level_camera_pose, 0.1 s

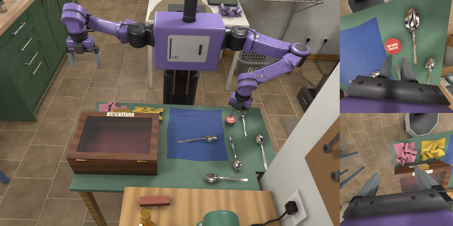R -334 620 848, 0 100 0, 100 0 1, 94. L 350 844 775, -1 100 -1, 91 0 -42, 27. Base. Camera 931, 3 73 68, 100 -4 0
R416655462500600500600500501094 L588711444499600499591500458027 B500500500

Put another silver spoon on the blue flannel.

R416655462500600500600500500094 L595713448500600500597500476027
